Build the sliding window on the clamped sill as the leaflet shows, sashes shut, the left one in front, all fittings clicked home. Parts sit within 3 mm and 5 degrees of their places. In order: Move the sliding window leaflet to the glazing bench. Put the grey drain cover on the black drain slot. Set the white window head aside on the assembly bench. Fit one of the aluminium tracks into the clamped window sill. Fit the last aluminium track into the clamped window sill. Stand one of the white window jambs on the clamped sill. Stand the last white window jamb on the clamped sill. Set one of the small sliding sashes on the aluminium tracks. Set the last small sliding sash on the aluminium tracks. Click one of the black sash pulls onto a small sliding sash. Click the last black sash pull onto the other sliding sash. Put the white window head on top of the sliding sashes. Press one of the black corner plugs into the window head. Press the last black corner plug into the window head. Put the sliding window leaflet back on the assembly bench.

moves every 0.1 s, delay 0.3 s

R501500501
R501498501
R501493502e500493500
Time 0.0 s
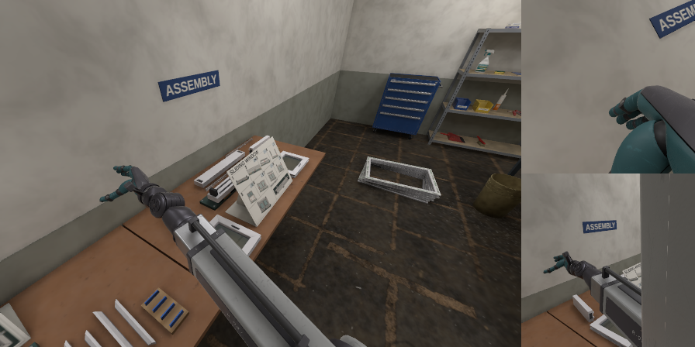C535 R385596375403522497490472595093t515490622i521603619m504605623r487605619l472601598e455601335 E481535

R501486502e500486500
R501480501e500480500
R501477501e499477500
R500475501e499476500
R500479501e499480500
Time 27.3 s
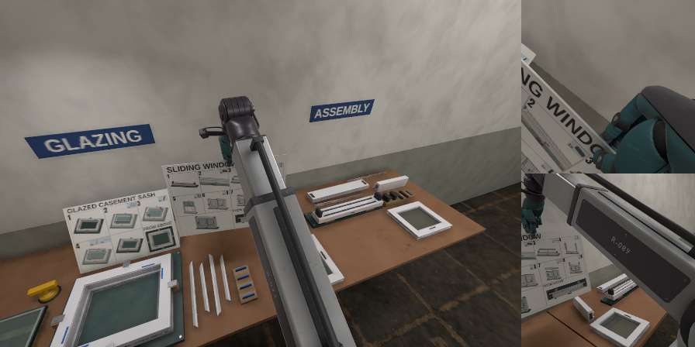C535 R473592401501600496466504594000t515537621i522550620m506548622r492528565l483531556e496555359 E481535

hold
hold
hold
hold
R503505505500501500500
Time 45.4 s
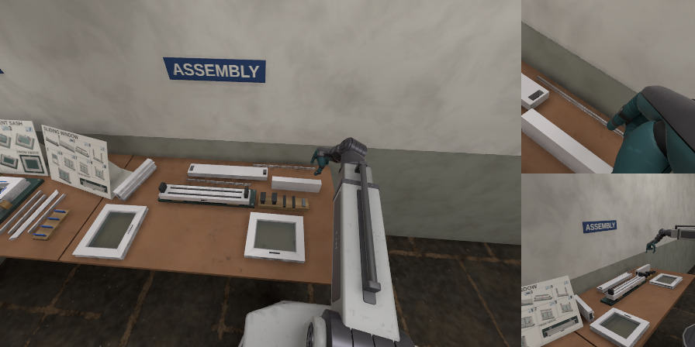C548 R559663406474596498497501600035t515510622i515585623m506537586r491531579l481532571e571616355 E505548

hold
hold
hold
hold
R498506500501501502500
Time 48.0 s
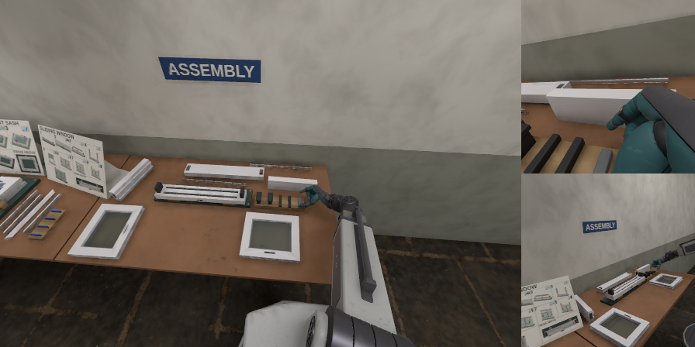C548 R551699390424564506508499600035t515510622i515585623m506537587r491531579l481532571e581659338 E505548

R500510501
R500507501
R500504501
hold
Rt498500500
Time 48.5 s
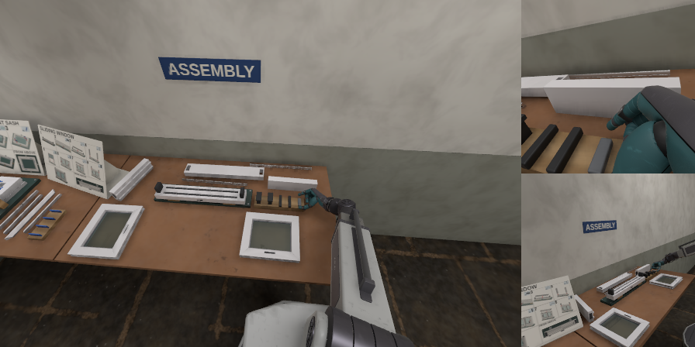C548 R550705390424564506508499600035t515510622i515585623m506537587r491531579l481532571e581664338 E505548

hold
Rt498502500i500498500
Rt499505500i500495500
Ri500495500
Ri500494500
Ri500494500
Rt498498500i500495500
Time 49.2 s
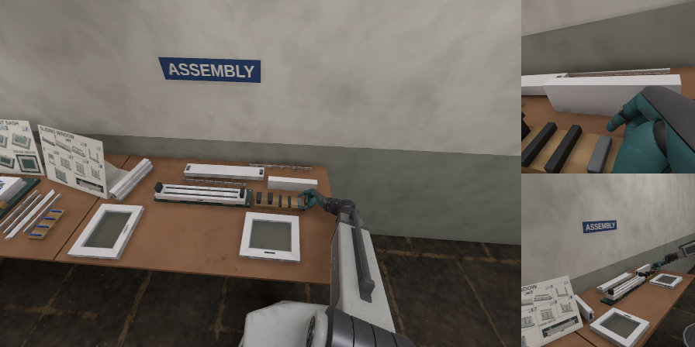C548 R550706390424565506508500600032t517511622i515581623m506537587r491531579l481532571e581665338 E505548

Ri500495500
Ri500496500
Ri500496500
Ri500496500
Ri499495500
Ri500495500
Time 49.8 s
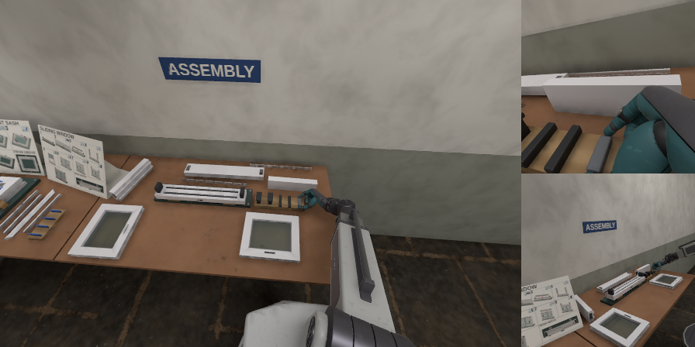C548 R550706390424565506508500600028t517512622i516573623m506537586r491531579l481532571e581665338 E505548

Ri500494499
Ri500493499
Rt498506499i500493499r500500499l501500500
Rt499516498i502485497m500498496r501499496l501499497
Rt500525495i504476494l502499496
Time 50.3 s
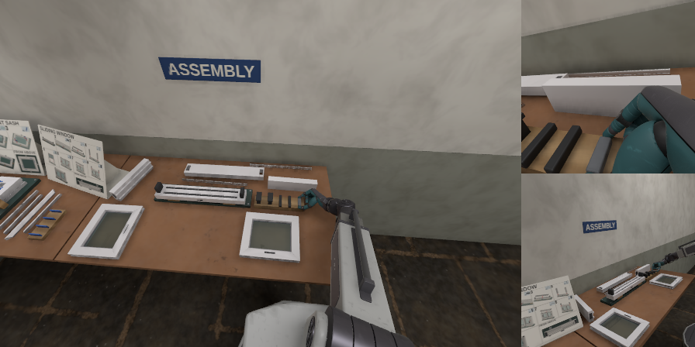C548 R550705390424565506508499600026t517511622i515568623m506537587r491531579l481532571e581665338 E505548

Rt500525495i504474493m500498496r500499496
Rt500526494i504472492m500498496r500499496l502500496
Rm500498496r500499496l502499496
Rm500499496r500499496l501499496
Rm500499496r500499496l501499496
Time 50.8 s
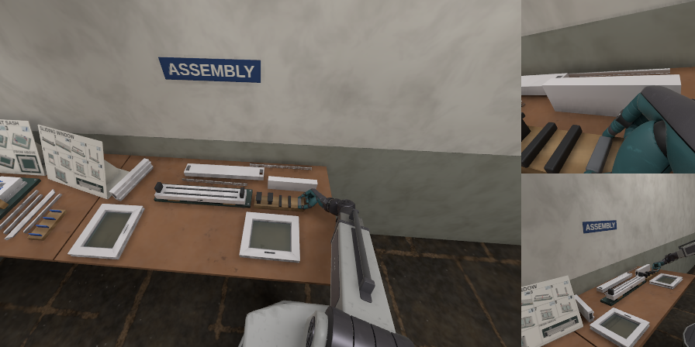C548 R550705390424564506508500600023t517513623i515568623m506535582r492530575l483531567e581665338 E505548

Rm500499496r500499496l501500497
R500501500m500499496r500499496l501500497
R500496500m501499496r500499496l500500498
R500491500m501499496r500499496
R498485501500499500500
R494482503501498498500t502522495i504477494m500500497r500500497l500501499
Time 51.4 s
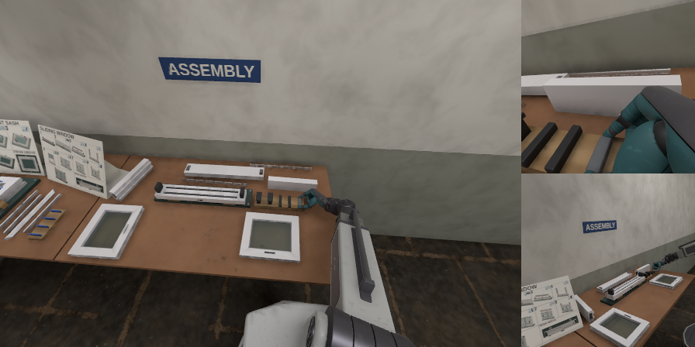C548 R550705390424565506507500600022t517514623i515568623m507532575r492528568l484530559e581665338 E505548

R486481506504495494500t501514497i502484497
R478480509506492492500t501512498i502487498m500501498l500501499
R471481510508491490500r500501498
R467482510509490489500t500513497i502485497l501500500
R465483510509489489500t500516497i502483497
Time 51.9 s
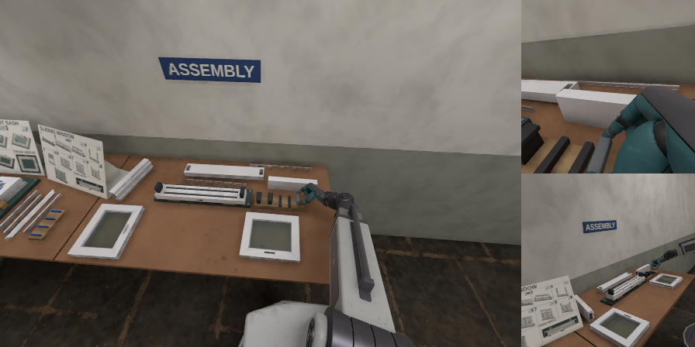C548 R545696391428569504502495600021t516513623i515567623m507532571r492528565l483531557e577657339 E505548

R464484509509490489500t501519496i503480495
R463485507510490490500t501521495i503478494
R462485505510490490500t501524494i504476493
R461486504510490490500t501526493i504473492
R458486503510490490500
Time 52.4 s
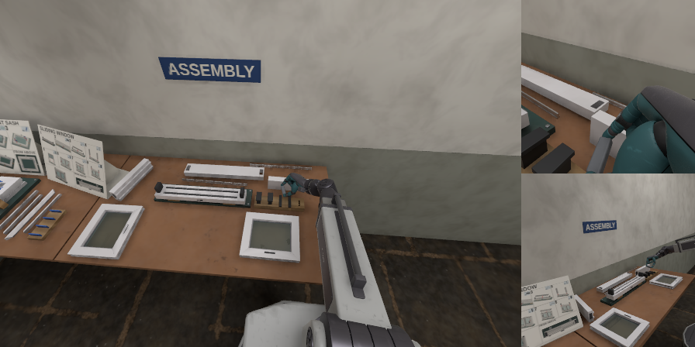C548 R527687396444583505479481596021t516513623i515567623m507533570r493529564l483531556e562647344 E505548

R457487501510491490500
R455487499511491490500
R454488497511490490500
R454491495511490490500
R453493493511491490500
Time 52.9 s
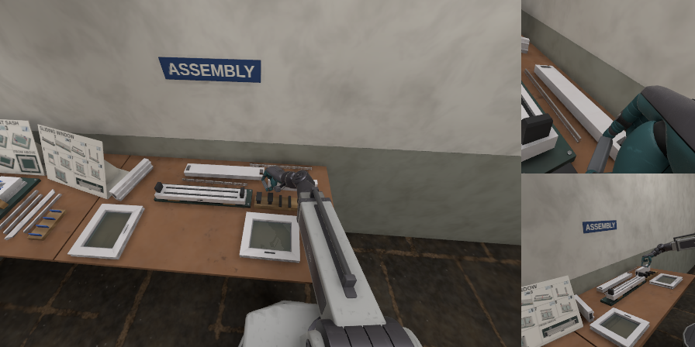C548 R504680397460591512457470585020t516515622i515568623m507533570r493529564l483531556e543639346 E505548

R453495491510491490500
R455499490510490490500t501520496i504476494
R456502489510490489500t501523495i504473493
R458505488510490489500t501524494i505472492
R460507488509490490500t501523494i504475493
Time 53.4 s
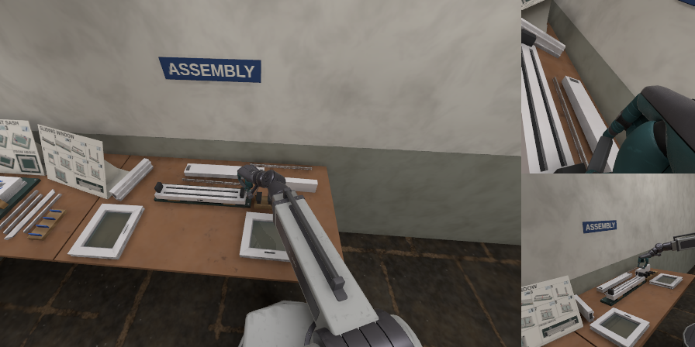C548 R478676394476594526436465568020t516515622i515568623m507533570r493529564l483531556e520634342 E505548

R463511488509490489500t501521495i503479494
R465514488509490489500t502524494i501476493
R466516488508489489500t502521495i503478494
R467516488508489489500t502518496i503480495
R469518489508490489500t502521495i504478494
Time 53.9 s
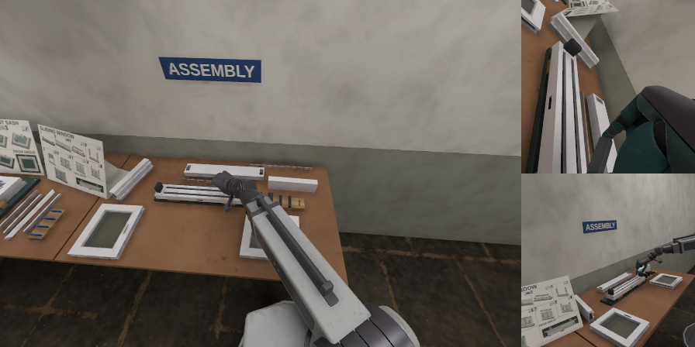C548 R456680387491591540417471548021t515514623i515567623m507533570r493529564l483531556e500636336 E505548

R471520489508490489500t501518496i503480495
R472520490508489489500t500515497i502483496r499500498
R472521491508489489500t500513498i501485497
R475522494507490489500t500511498i502486498
R478521498506491491500t500514497i502483496
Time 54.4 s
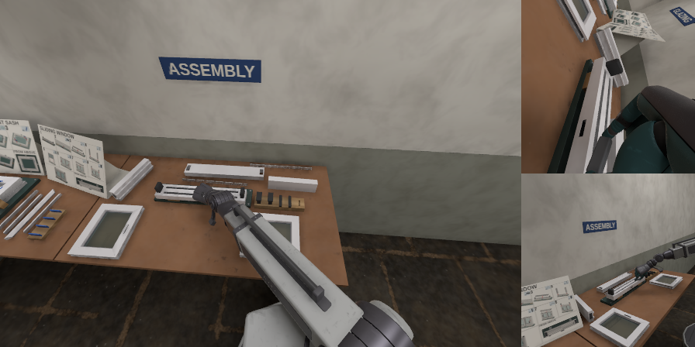C548 R438690381501584554405485526021t516514622i515567623m507533570r493529564l483531556e482643332 E505548

R486518504504493494500t501517497i503481496
R493513508503496496500t501520496i503479495
R498506506t501517497i503481496
Rt500512498i502487498
R501500501
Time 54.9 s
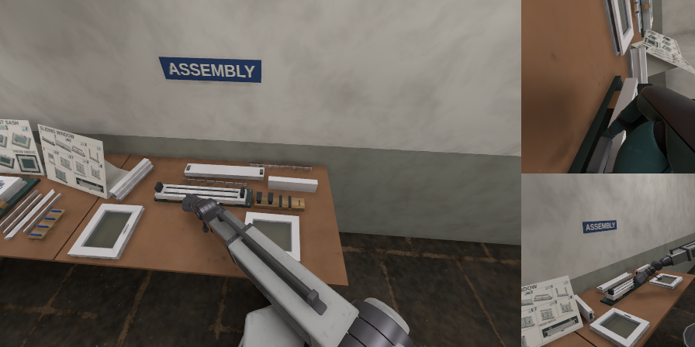C548 R427701380505577564400499509021t516513623i515567623m507533570r492528564l483531556e470652331 E505548

hold
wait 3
R502499501
hold
hold
R501500501
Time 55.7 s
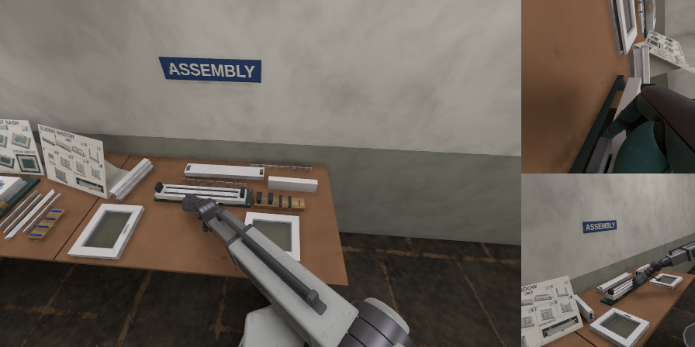C548 R427702381505576565400500508022t516513623i515566623m507533570r492528564l483531556e468653332 E505548

hold
R501500502499499500500
R501499504497499501500
R501498506
R500498506498500501500
R500499506498500501500
R501499506
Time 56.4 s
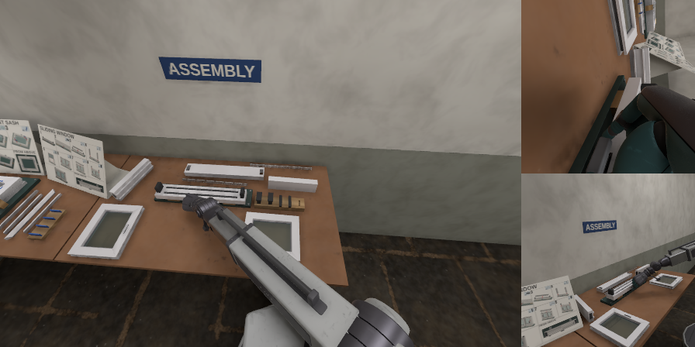C548 R427702382504577563400500507022t516513623i515566623m507533570r492528564l483531556e469653334 E505548

R502499505
R502499505
R502500506t499516497i502485497
Rt498518496i502483496
Rt497521495i503480495
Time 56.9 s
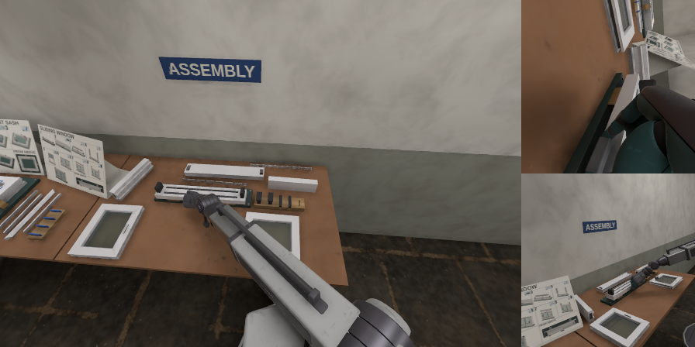C548 R427702384504579561400499507022t517513623i516566623m507533570r492528564l483531556e469652337 E505548

Rt496523495i503477494
R501500503t497524494i504474492
Rt498512498i502487497r500500499
Rt500499500i501500500r500499500l500500499
Ri500501500r499500500l499500500
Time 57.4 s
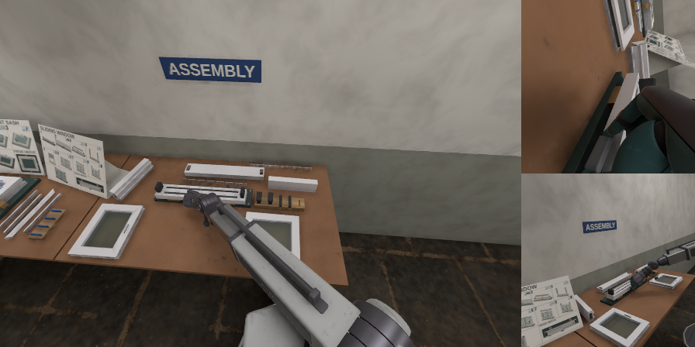C548 R427702385504579561400499508021t519514622i515567623m507533570r492528564l483531556e469652338 E505548

Rt499499500r500501500l500500501
Rt499499500i499500500r500501500l501500501
Ri500501500l501500500
Rt500495500i500505500m500500501l501500501
Rt498492499i500513500m499502505r500501506l500500502
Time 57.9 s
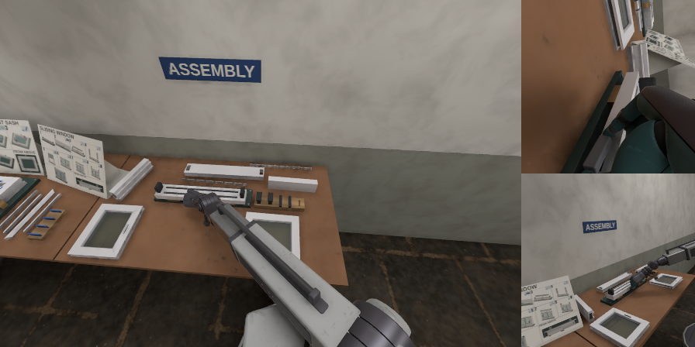C548 R427702385504579561400499508024t519512623i516569623m507533570r492529564l482531556e469652338 E505548

Rt497492499i500516499m499501510l500500508
Rt497492499i500519498m499502512l500500509
Rt498492500m500502511r499502508l500501510
Rt499490500i500509498m500502507r499501503l500502507
Rt499490500i500507498r499501503
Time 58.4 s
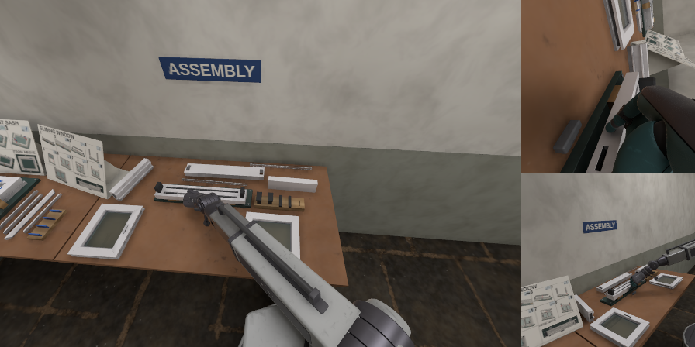C548 R427702385504579561400499507040t517504622i516583623m507534577r492530570l483530561e469652338 E505548

Rt499492500i500508498r500500502
Rt499496500i500508498r500500502l500501502
hold
Rr500500501l500500502
hold
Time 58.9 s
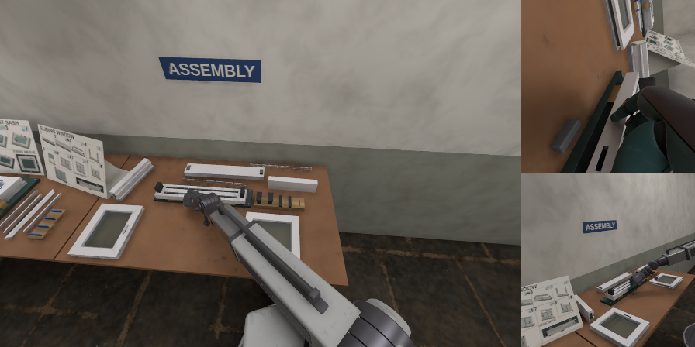C548 R427702385504579561400499507063t515490622i516599620m507536586r491531577l482532569e469652338 E505548

Rt500501500
Rm500500501
hold
R502500498
R504500492500502500500
R507500489500503500500
R511500489500503500500
R514501491500503500500
R516501494500504500500
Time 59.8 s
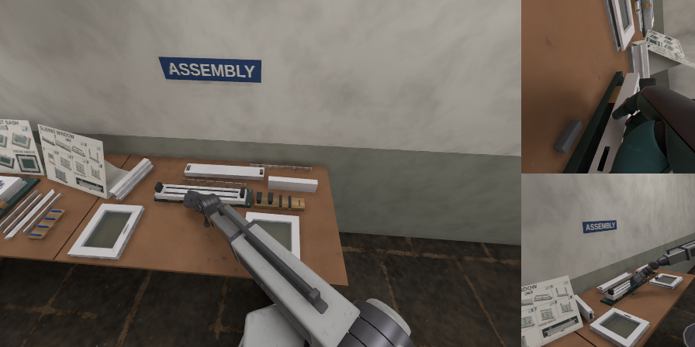C548 R427702384505579561400499509064t515490622i516603619m507536587r491531579l482532571e469652336 E505548

R517501498500504500500
R517501500500503500500
R515500503500504500500
R513500506500504500500
R509500508500503500500
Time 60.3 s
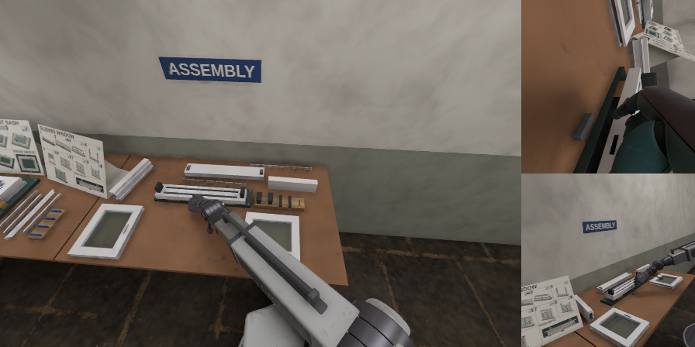C548 R435702379508579561401499515064t515490622i516603619m507536587r491531579l482532571e475653330 E505548

R505500509
R502500508
R501500508
R502499508
R502499508
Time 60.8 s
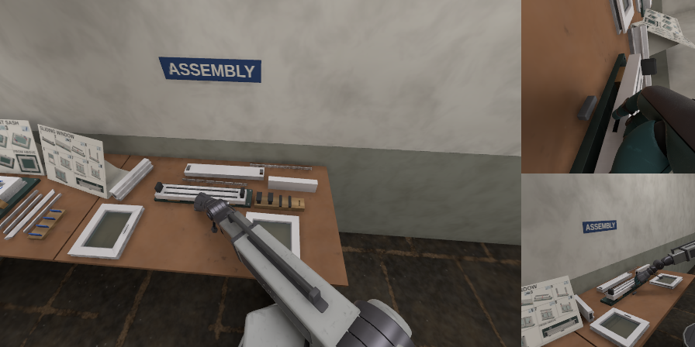C548 R440702382512578561402498521064t515490622i516603619m507536587r491531579l482532571e478653331 E505548

R502500507
R501500506500501500500
R501500501
R501501494
R500501488i496501499
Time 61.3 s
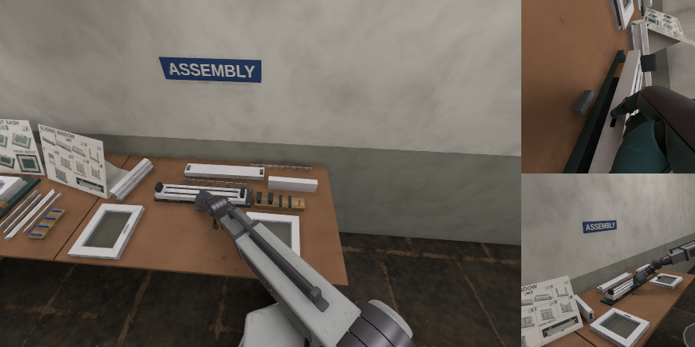C548 R441702385511579561402499520064t515490622i519603619m507536587r491531579l482532571e478653334 E505548

R500500483i497501499
R500499482i499500500
R500499484i501500500
R500500489
hold
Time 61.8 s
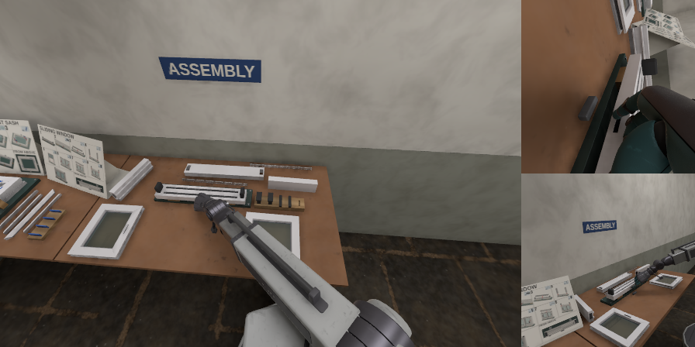C548 R440703380512578561402499521064t515490622i515604618m507536587r491531579l482532571e478653329 E505548

hold
hold
R494499501498499500500t500504500i500497501
R487498503496498500500t500508500i500494502
R480498507495497500500t500510500i500491503
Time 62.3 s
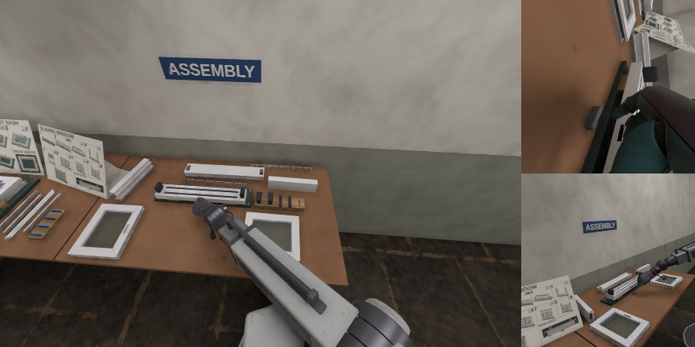C548 R440702375512578561402499521064t515490622i516603618m507536587r491531579l482532571e478652324 E505548

R475498511495495500500t500511500i500492502
R476500513498494500500t500511500
R481502512501494501500t500504500i500494501
R490507508t500503500
R497510504501499501500i499493501
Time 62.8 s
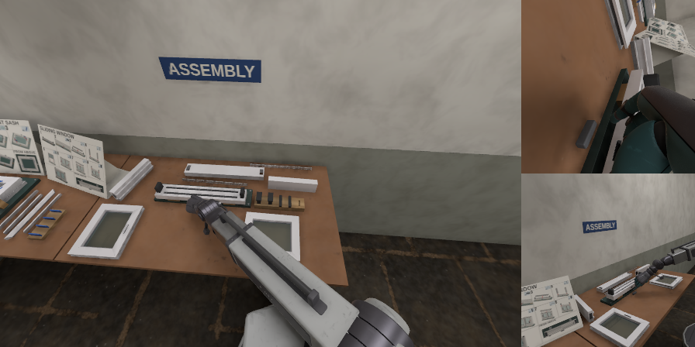C548 R431702377510582556401501516050t515501622i516595621m507536587r491531579l482532571e471651331 E505548

R500507501i499495501
Rt500502500
hold
hold
R502505501500499500500i501495500r500500499
